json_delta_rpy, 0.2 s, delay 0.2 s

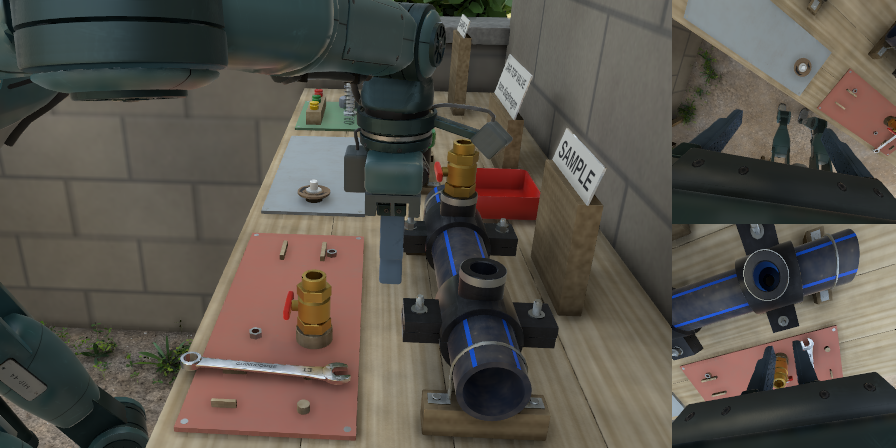R 454 -270 116, 1 0 -100, -40 -92 -1, 25. L 415 205 263, 0 0 -100, 0 -100 0, 110. Base. Camera 237 -776 413, 27 86 -42, 95 -30 1

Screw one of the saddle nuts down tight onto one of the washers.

{"right": {"position": {"x": -35.2, "y": 23.5, "z": -7.5}, "rotation": {"roll": -0.1, "pitch": -0.3, "yaw": -4.0}}}
